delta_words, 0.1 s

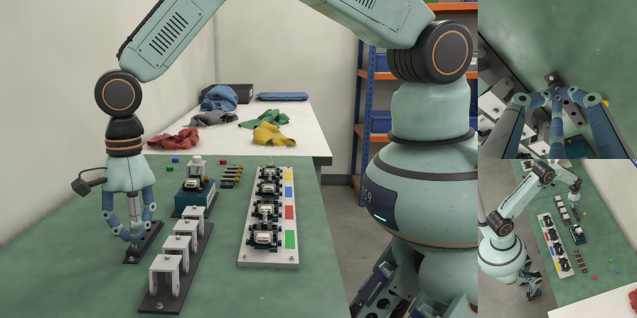R -194 323 668, 1 100 -1, -40 1 92, 4, tips 0 -10 146, 10 5 146, -8 4 146. Base. Camera 364, 0 27 96, 100 2 0

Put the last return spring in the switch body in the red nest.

R up 8 close 4t500509495i488493492m512493492 B500500500
